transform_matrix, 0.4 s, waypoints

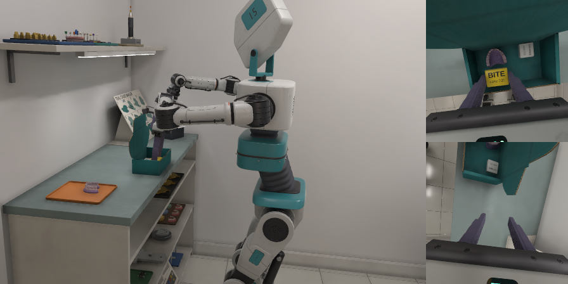R 591 -238 137, 32 18 -93, 93 11 34, 60. L 504 13 59, 15 2 -99, 11 -99 0, 57. Base. Camera -103 1579 547, 21 -95 -24, -97 -23 4
right matrix: -0.158 0.933 0.322 0.591 0.979 0.105 0.176 -0.238 0.131 0.343 -0.930 0.137; gripper: 0.060
left matrix: 0.982 0.113 0.149 0.504 0.112 -0.994 0.016 0.013 0.150 0.001 -0.989 0.059; gripper: 0.057
base: 0.000 0.000 0.000

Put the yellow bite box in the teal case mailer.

right matrix: -0.159 0.933 0.323 0.591 0.979 0.105 0.176 -0.238 0.131 0.344 -0.930 0.137
left matrix: 0.981 0.113 0.155 0.503 0.112 -0.994 0.017 0.013 0.156 0.000 -0.988 0.027; gripper: 0.072
